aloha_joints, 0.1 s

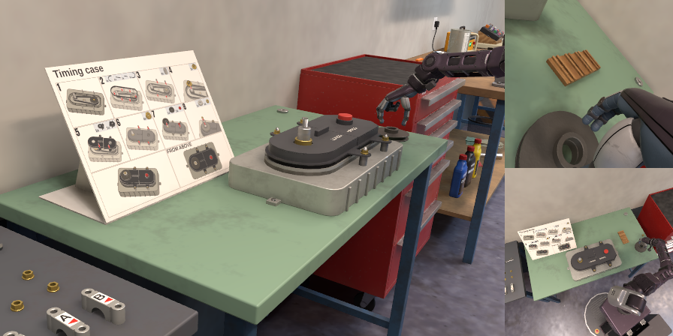R joints -20 53 26 67 84 -50 -47, 325 -570 52, 0 0 -100, 100 0 0, 52, tips 13 7 104, 20 71 106, 6 72 105, -8 34 56, -18 33 50. Torso joints 820. Base. Camera 284 1150 455, 25 -91 -33, -96 -29 7
[-0.354, 0.930, 0.458, 1.168, 1.471, -0.870, -0.823, 0.64, 0.013, 0.007, 0.104, 0.020, 0.071, 0.106, 0.006, 0.072, 0.105, -0.008, 0.034, 0.056, -0.018, 0.033, 0.050, 0.820, 0.000, 0.000, 0.000]

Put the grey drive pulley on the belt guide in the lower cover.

[-0.330, 0.922, 0.442, 1.142, 1.470, -0.864, -0.845, 0.64, 0.013, 0.007, 0.104, 0.020, 0.071, 0.106, 0.006, 0.072, 0.105, -0.008, 0.034, 0.056, -0.017, 0.032, 0.050, 0.820, 0.000, 0.000, 0.000]
